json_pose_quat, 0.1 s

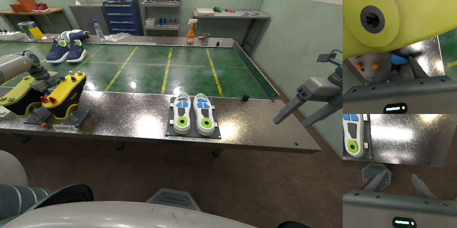R 441 -391 207, 0 0 -100, 0 -100 0, 88. L 568 743 44, -1 -7 -100, 98 -20 0, 63. Base. Head 8 49. Camera 132 12 544, 64 9 -76, 14 -99 0
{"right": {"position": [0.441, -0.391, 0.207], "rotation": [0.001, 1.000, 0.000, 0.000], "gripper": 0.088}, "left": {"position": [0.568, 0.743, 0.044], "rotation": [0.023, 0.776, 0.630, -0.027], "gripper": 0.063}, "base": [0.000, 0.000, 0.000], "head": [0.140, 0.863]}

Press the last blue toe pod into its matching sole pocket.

{"right": {"position": [0.440, -0.391, 0.207]}, "left": {"position": [0.567, 0.742, 0.071], "rotation": [0.023, 0.776, 0.630, -0.028], "gripper": 0.051}, "head": [0.138, 0.862]}
